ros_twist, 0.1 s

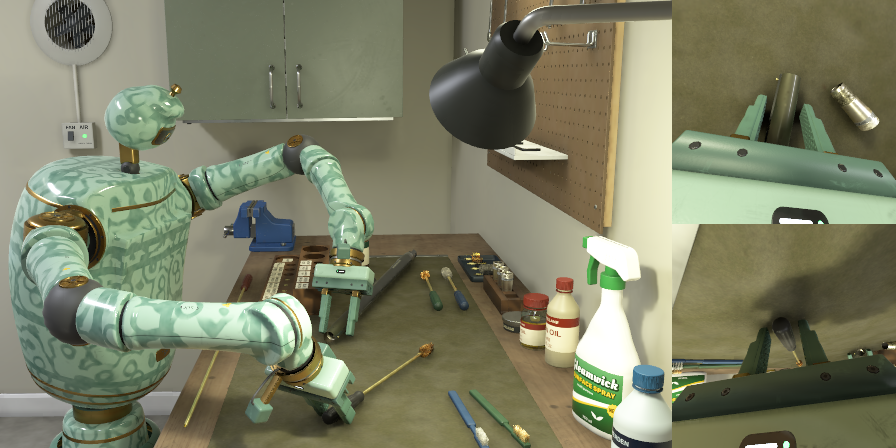R 634 -365 919, 20 58 -79, -94 33 0, 36. L 550 -32 920, -3 -50 -87, -100 7 -1, 44. Base. Camera 892 -1304 1397, -25 95 -20, 97 26 -1

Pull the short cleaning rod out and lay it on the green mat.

right_twist: {linear: {x: -0.002, y: -0.005, z: 0.020}, angular: {x: 0.00, y: 0.00, z: 0.00}}
right_gripper: {position: 0.036}
left_twist: {linear: {x: -0.001, y: 0.008, z: 0.023}, angular: {x: 0.00, y: 0.00, z: 0.00}}
left_gripper: {position: 0.044}
cmd_vel: {linear: {x: 0.000, y: 0.000}, angular: {z: 0.00}}
